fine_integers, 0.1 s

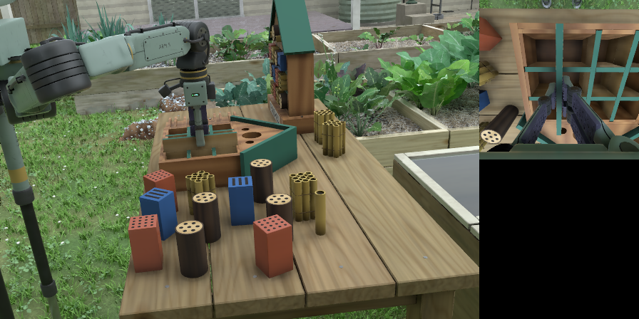R 619 -24 104, 0 0 -100, 0 100 0, 8. Base. Camera 638 -1190 505, 6 93 -37, 99 -9 -7
61913,-2402,10361,65,-31389,-46,800,0,0,0

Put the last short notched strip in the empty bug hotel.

61920,-2399,10196,60,-31401,-56,18,2,0,0
